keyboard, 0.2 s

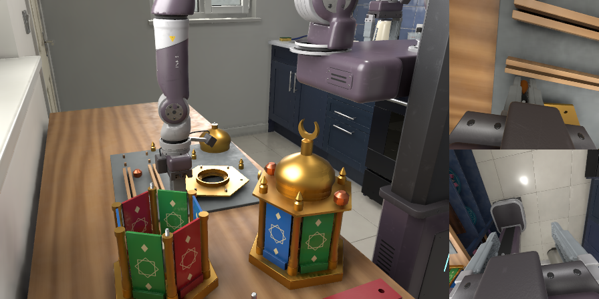R 506 136 1222, 0 100 0, 92 0 39, 94. L -111 442 751, 0 100 0, -35 0 94, 14. Base. Camera 464, 0 39 92, 100 0 0

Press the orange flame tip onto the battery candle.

L> x14
